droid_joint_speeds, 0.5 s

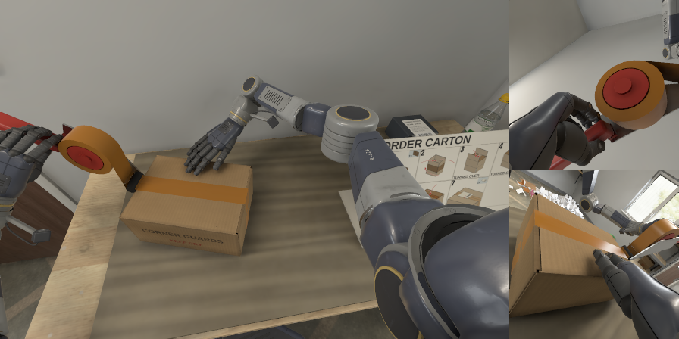R joints 16 79 -91 28 136 -92 -106, 565 -86 108, -9 23 -97, -40 88 25, 30, tips 56 104 74, 27 143 97, 4 154 101, -18 145 98, -39 123 85. L joints 54 38 -42 68 142 -64 -133, 610 271 281, 89 -46 -4, 22 50 -84, 16, tips 13 -28 125, 26 -59 125, 5 -59 124, -14 -58 122, -28 -58 109. Torso joints 568. Base. Head -20 50. Camera 105 -26 625, 60 -22 -77, -34 -94 0

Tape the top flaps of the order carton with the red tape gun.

[0.00, 0.00, 0.00, 0.01, 0.00, 0.00, 0.00, 0.85, 0.000, 0.000, 0.000, -0.002, 0.001, -0.001, 0.002, -0.002, 0.001, 0.000, 0.000, 0.000, 0.000, 0.000, 0.000, -0.05, -0.04, 0.08, -0.07, 0.04, 0.02, 0.10, 0.99, 0.000, 0.000, 0.000, -0.001, -0.002, 0.000, 0.000, 0.000, 0.000, 0.000, 0.000, 0.000, 0.002, 0.000, 0.001, 0.000, 0.000, 0.000, 0.000, 0.00, 0.00]
